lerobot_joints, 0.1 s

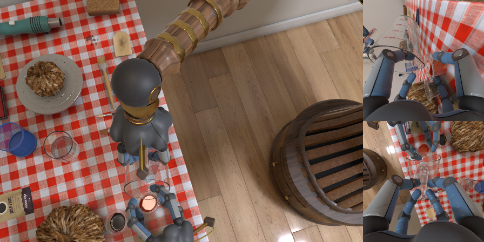R joints 28 91 -77 66 90 -93 96, 871 -154 200, 8 17 -98, 54 -84 -10, 25, tips 0 -23 177, 23 3 177, 1 22 176, -21 -1 176. L joints 26 85 -115 63 7 35 121, 904 -43 57, 26 -90 -34, -75 3 -66, 71, tips 0 45 179, 45 0 178, 0 -45 177, -48 -1 178. Torso joints 162. Camera 850 26 970, -11 -28 -96, -96 29 2
{"right_j1.pos": 27.7, "right_j2.pos": 90.9, "right_j3.pos": -76.5, "right_j4.pos": 65.7, "right_j5.pos": 89.7, "right_j6.pos": -92.6, "right_j7.pos": 95.6, "right_grip.pos": 13, "right_thumb_x.pos": 0.0, "right_thumb_y.pos": -23.4, "right_thumb_z.pos": 176.8, "right_index_x.pos": 22.6, "right_index_y.pos": 3.3, "right_index_z.pos": 177.2, "right_middle_x.pos": 0.7, "right_middle_y.pos": 21.6, "right_middle_z.pos": 176.5, "right_ring_x.pos": -20.9, "right_ring_y.pos": -1.4, "right_ring_z.pos": 176.1, "left_j1.pos": 26.2, "left_j2.pos": 85.0, "left_j3.pos": -114.7, "left_j4.pos": 62.9, "left_j5.pos": 6.8, "left_j6.pos": 34.8, "left_j7.pos": 120.8, "left_grip.pos": 36, "left_thumb_x.pos": 0.0, "left_thumb_y.pos": 45.5, "left_thumb_z.pos": 178.7, "left_index_x.pos": 44.7, "left_index_y.pos": 0.0, "left_index_z.pos": 178.4, "left_middle_x.pos": 0.0, "left_middle_y.pos": -45.3, "left_middle_z.pos": 177.5, "left_ring_x.pos": -48.1, "left_ring_y.pos": -1.2, "left_ring_z.pos": 178.4, "t1.pos": 161.5}

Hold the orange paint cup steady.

{"right_j1.pos": 26.4, "right_j2.pos": 91.8, "right_j3.pos": -77.0, "right_j4.pos": 64.1, "right_j5.pos": 89.5, "right_j6.pos": -93.7, "right_j7.pos": 95.5, "right_grip.pos": 5, "right_thumb_x.pos": 3.0, "right_thumb_y.pos": -6.4, "right_thumb_z.pos": 166.7, "right_index_x.pos": 0.8, "right_index_y.pos": -13.1, "right_index_z.pos": 163.2, "right_middle_x.pos": -13.0, "right_middle_y.pos": 2.9, "right_middle_z.pos": 165.2, "right_ring_x.pos": -4.1, "right_ring_y.pos": 13.2, "right_ring_z.pos": 166.0, "left_j1.pos": 26.2, "left_j2.pos": 85.0, "left_j3.pos": -114.7, "left_j4.pos": 62.9, "left_j5.pos": 6.8, "left_j6.pos": 34.8, "left_j7.pos": 120.8, "left_grip.pos": 36, "left_thumb_x.pos": 0.0, "left_thumb_y.pos": 43.5, "left_thumb_z.pos": 177.8, "left_index_x.pos": 44.6, "left_index_y.pos": 0.0, "left_index_z.pos": 178.5, "left_middle_x.pos": 0.0, "left_middle_y.pos": -45.3, "left_middle_z.pos": 177.4, "left_ring_x.pos": -45.4, "left_ring_y.pos": 0.4, "left_ring_z.pos": 177.8, "t1.pos": 161.6}
